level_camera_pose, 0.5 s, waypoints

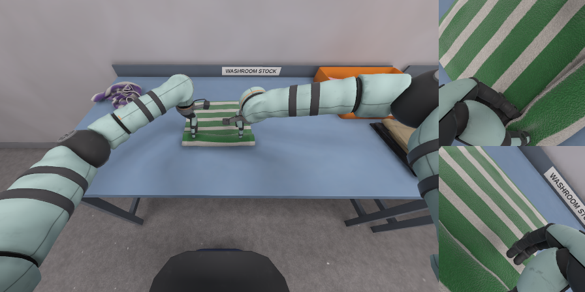R 78 422 400, 0 100 -7, -4 7 100, 51, tips 12 7 105, 17 71 106, 3 71 105. L -104 450 398, 2 84 -54, 3 -54 -84, 9, tips 13 -28 105, 18 -50 105, 3 -49 105. Base. Head 0 40. Camera 1279, 0 80 60, 100 0 0
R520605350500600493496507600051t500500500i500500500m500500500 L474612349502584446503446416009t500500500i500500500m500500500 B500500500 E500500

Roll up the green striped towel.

R520603344499598520496480598051m500499501 L474612349502584446503446416000t500497499i500502500m500502499
